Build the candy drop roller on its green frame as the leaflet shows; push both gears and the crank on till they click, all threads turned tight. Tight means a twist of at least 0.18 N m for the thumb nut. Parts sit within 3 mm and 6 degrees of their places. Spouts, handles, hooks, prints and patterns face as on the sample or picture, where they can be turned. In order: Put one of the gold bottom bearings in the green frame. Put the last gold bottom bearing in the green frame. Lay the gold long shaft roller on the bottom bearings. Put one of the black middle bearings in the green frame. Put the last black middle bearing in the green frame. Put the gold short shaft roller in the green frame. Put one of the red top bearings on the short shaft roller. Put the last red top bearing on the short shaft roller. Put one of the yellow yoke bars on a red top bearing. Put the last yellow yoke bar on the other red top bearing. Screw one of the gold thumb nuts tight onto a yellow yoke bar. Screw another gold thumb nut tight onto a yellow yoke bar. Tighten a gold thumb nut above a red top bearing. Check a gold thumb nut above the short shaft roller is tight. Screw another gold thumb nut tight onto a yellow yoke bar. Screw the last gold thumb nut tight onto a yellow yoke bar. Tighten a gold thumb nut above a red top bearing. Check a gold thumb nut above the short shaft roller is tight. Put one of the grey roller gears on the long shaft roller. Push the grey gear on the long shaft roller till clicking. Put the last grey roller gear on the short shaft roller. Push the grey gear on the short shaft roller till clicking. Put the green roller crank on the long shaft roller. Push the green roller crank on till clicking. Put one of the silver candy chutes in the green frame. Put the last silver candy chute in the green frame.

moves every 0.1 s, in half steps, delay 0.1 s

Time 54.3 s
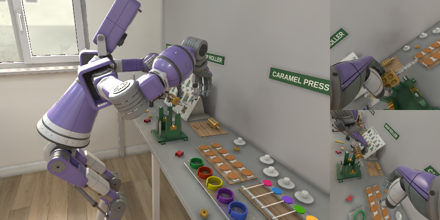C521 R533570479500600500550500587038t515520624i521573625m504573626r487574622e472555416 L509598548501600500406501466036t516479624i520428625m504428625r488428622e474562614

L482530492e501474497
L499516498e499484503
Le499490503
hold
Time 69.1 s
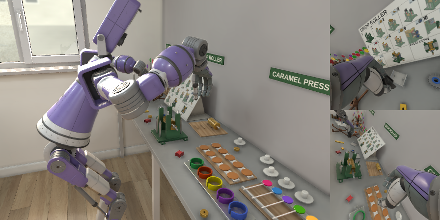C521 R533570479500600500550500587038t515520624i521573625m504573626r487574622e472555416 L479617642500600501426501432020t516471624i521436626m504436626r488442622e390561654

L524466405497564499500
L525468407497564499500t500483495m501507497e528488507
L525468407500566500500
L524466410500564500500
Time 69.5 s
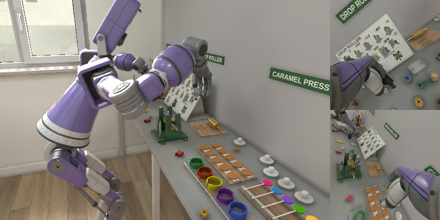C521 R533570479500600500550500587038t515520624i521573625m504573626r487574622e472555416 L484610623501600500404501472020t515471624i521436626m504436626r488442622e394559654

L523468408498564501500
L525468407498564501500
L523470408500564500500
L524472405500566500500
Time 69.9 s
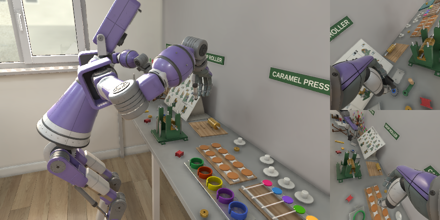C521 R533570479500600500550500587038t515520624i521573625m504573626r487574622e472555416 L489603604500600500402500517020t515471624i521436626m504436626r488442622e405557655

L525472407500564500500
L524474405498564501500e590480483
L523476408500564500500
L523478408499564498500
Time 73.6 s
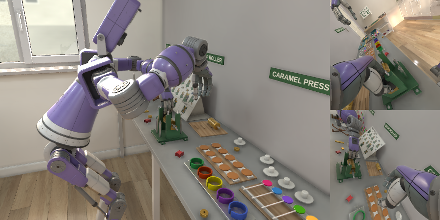C521 R533570479500600500550500587038t515520624i521573625m504573626r487574622e472555416 L499618560500600500465500594020t515471624i521437626m504436625r487441622e448565642

hold
hold
hold
hold
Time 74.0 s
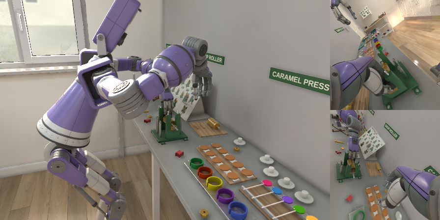C521 R533570479500600500550500587038t515520624i521573625m504573626r487574622e472555416 L499619560500600500465500594020t515471624i521437626m504436625r487441622e448565642

Lt502489497i499507498m500504498r500502499
Lt500498500i500501500m500501500r500501500
Lt500501500i500499500m500499500r500499500
Lt500501500i500498500m500498500r500498500
Lt500501500i500498500m500498500r500498500
Lt500502500i500498500m500497500r500497500
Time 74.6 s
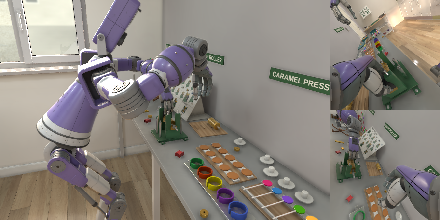C521 R533570479500600500550500587038t515520624i521573625m504573626r487574622e472555416 L499619560500600500465500594024t515474625i521435626m504434626r487439622e448565642

Lt500507500i500493500m500493500r500490500
Lt500506500i500493500r500488500
hold
hold
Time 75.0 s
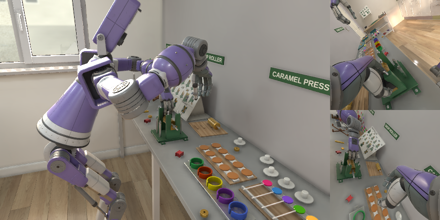C521 R533570479500600500550500587038t515520624i521573625m504573626r487574622e472555416 L499619560500600500465500594036t515479625i521428626m504427626r487428622e448565642

hold
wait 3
L500494500
L500478500
L500456500
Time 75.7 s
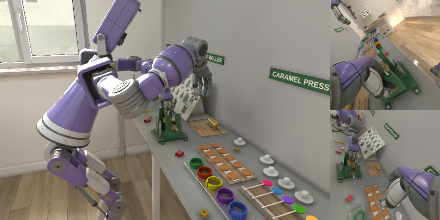C521 R533570479500600500550500587038t515520624i521573625m504573626r487574622e472555416 L499618560500600500465500594038t514480625i521427626m504427626r487426622e448565642

L500430500e498464505
L500414500e501454502
L500412500e502456499
L500420500e503464497
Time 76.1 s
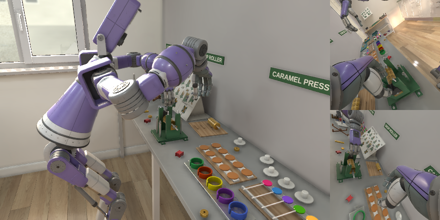C521 R533570479500600500550500587038t515520624i521573625m504573626r487574622e472555416 L499604560500600500465500593038t515480625i521427626m504427626r487426622e448559642

L500438500e501470497
L500462500
hold
L500494500
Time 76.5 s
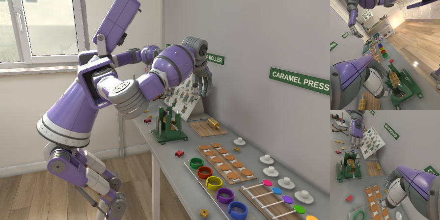C521 R533570479500600500550500587038t515520624i521573625m504573626r487574622e472555416 L499592560500600500464500593038t515480625i521427626m504427626r487426622e448553642

L500500500
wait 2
B500502501
B501506504
B501509506
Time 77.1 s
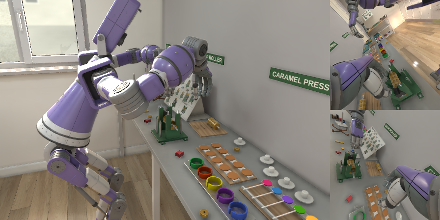C521 R533570479500600500549500587038t515520624i521573625m504573626r487574622e472555416 L499592561500600500464500593038t515480625i521427626m504427626r487426622e448552642

B501512508
B501515510
B502518513
B502521514
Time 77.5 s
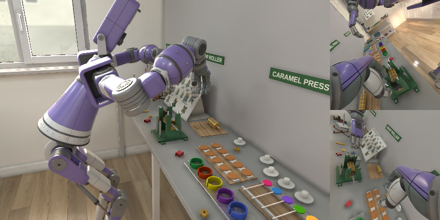C521 R533570487500600500547500588038t515520624i521573625m504573626r487574622e473555422 L497592568500600500462500593038t515480625i521427626m504427626r487426622e444552647

B502524516
B502527518
B502529520
B503532521
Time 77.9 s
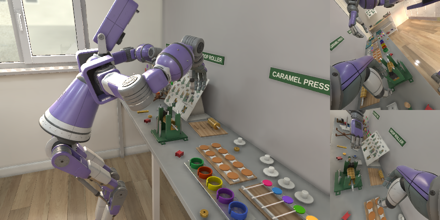C521 R532570503500600500543500590038t515520624i521573625m504573626r487574622e476555434 L492592582500600500458500591038t515480625i521427626m504427626r487426622e436552658

B503534523
B503535524
B503538526
B503538525
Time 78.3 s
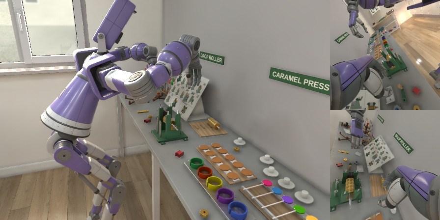C521 R529570526500600500537500593038t515520624i521573625m504573626r487574622e478555452 L484592602500600500452500588038t515480625i521427626m504427626r487426622e424552673

B503540526
B503540527
B503541528
B503542529
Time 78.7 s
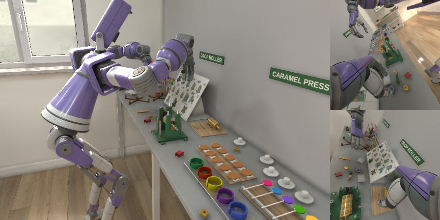C521 R524570551500600500530500596038t515520624i521573625m504573626r487574622e478555474 L473592623500600500445500584038t515480625i521427626m504427626r487426622e408552690

B503542528
B503542528
B503541528
B503541528
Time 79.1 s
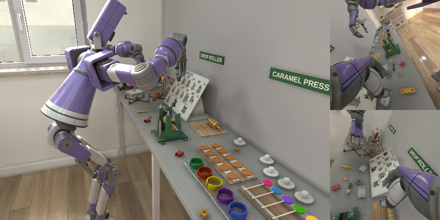C521 R517570577500600500522500598038t515520624i521573625m504573626r487574622e477555496 L460592645500600500439500579038t515480625i521427626m504427626r487426622e389552706

B503540527
B503539527
B503537525
B503536524
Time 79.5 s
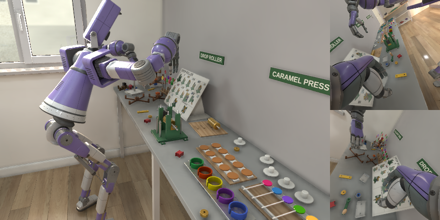C521 R508570602500600500514500599038t515520624i521573625m504573626r487574622e475555518 L446592665500600500433500574038t515480625i521427626m504427626r487426622e371552720

B503534523
B503532522
B503529520
B502528518
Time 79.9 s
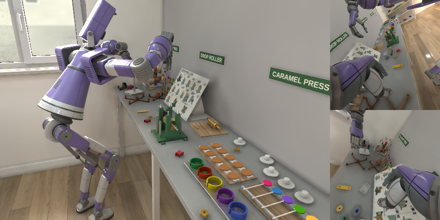C521 R499570621500600500508500600038t515520624i521573625m504573626r487574622e471555536 L433592681500600500428500569038t515480625i521427626m504427626r487426622e354552731

B502525517
B502522515
B502518513
B502516510
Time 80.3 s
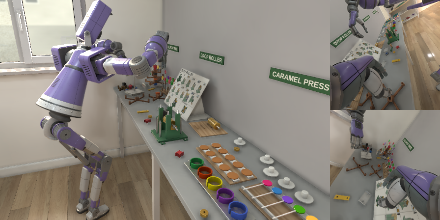C521 R491570635500600500503500600038t515520624i521573625m504573626r487574622e468555550 L423592691500600500425500566038t515480625i521427626m504427626r487426622e341552738

B501513508
B501510506
B500506505
hold
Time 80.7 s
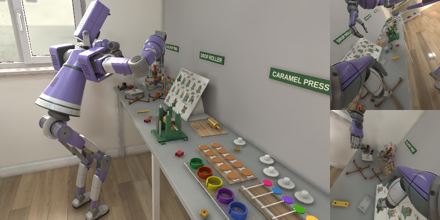C521 R487570642500600500501500600038t515520624i521573625m504573626r487574622e465555557 L418592696500600500423500564038t515480625i521427626m504427626r487426622e334552742

hold
hold
hold
hold
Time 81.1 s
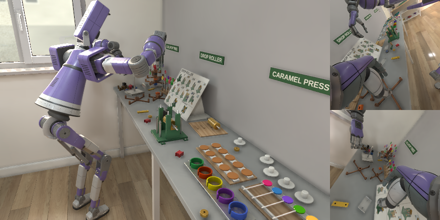C521 R488570642500600500501500600038t515520624i521573625m504573626r487574622e465555557 L418592696500600500423500564038t515480625i521427626m504427626r487426622e333552742

L497506520500494500500t500501500i500499500m500499500
L493512543500486500500
L487520573500476500500
L485528596500468500500
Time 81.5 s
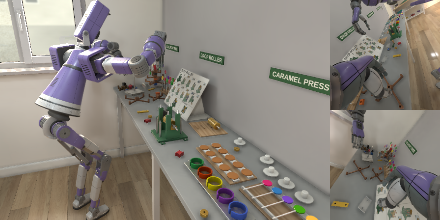C521 R487570642500600500501500600038t515520624i521573625m504573626r487574622e465555557 L417594702500600500419500559039t514481625i521426626m504426626r487426622e330553743

L483532613500464500500
L481534620500462500500e447514496
L481534620500460500500e451510495
L482534622502460499500e464508494
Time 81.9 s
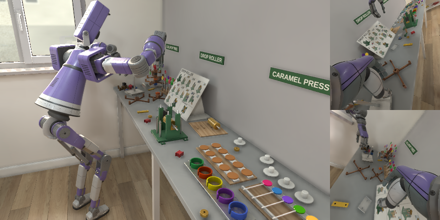C521 R487570642500600500501500600038t515520624i521573625m504573626r487574622e465555557 L413600725500600499407500537040t514481625i521426626m504426626r487426622e319557742

L482534622502460499500
L479534621500460500500
L480536623500460500500
L480534623502460499500
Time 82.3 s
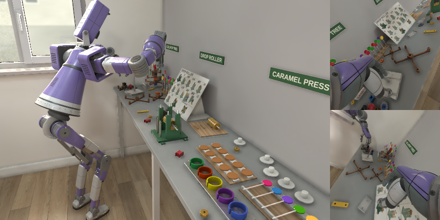C521 R487570642500600500501500600038t515520624i521573625m504573626r487574622e465554557 L409607750500600499400500509040t514481625i521426626m504426626r487426622e313559741

L482534622503460501500
L482532622502460499500e514506503
L482534622502460499500e523506504
L483532620502462499500e532510505
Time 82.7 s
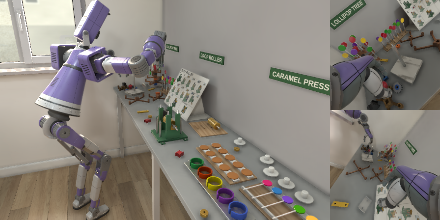C521 R487570642500600500501500600038t515520624i521573625m504573626r487574622e465555557 L405614776500600499402500481040t514481625i521426626m504426626r487426622e314562742

L484532621502460499500e545514507
L483536620500460500500e555518505
L485536604502466499500e559518504
L490540581503474501500
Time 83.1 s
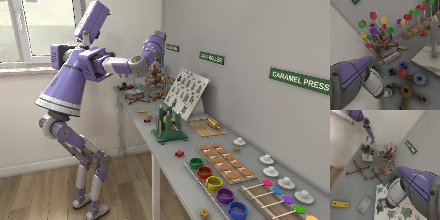C521 R487570642500600500501500600038t515520624i521573625m504573626r487574622e465555557 L401621800500600499411500454040t514481625i521426626m504426626r487426622e322565742

L495542549503484501500
L501538521
L504526505
hold
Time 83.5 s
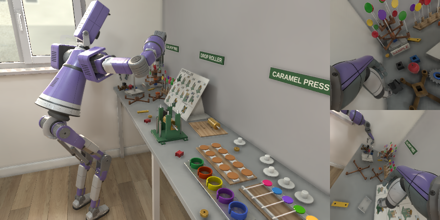C521 R487570642500600500500500600038t515520624i521573625m504573626r487574622e465555557 L400630809500600499416500446040t514481625i521426626m504426626r487426622e332569742

hold
hold
hold
L504510492500498500500
L505522485500496500500
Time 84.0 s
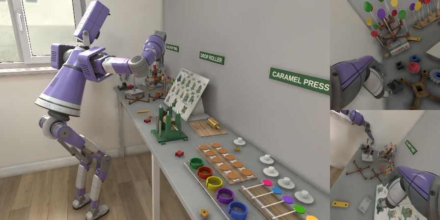C521 R487570642500600500500500600038t515520624i521573625m504573626r487574622e465555557 L401630809500600500416500446040t514481625i521426626m504426626r487426622e332570742

L503536486
L502542493
L502538499
L502530499
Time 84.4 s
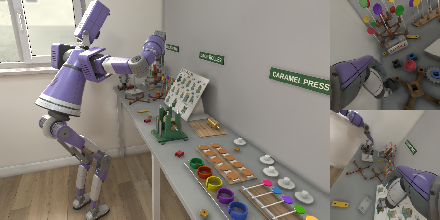C521 R487570642500600500500500600038t515520624i521573625m504573626r487574622e465555557 L401636807500600500417500445040t514481625i521426626m504426626r487426622e331572742

L500516500
L500506500
hold
hold
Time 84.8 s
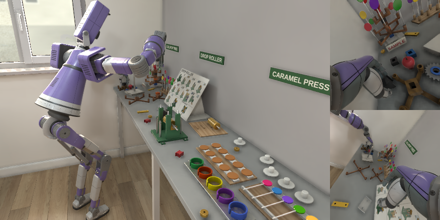C521 R487570642500600500500500600038t515520624i521573625m504573626r487574622e465555557 L401640807500600500417500445040t514481625i521426626m504426626r487426622e333575741

Lt501494500i500507500m500506500r500506500
hold
Lt500495500i500508500m500506500r500506499
Lt500495500i500508500m500506500r500506499
Lt500496500i500508500m500506500r500506500
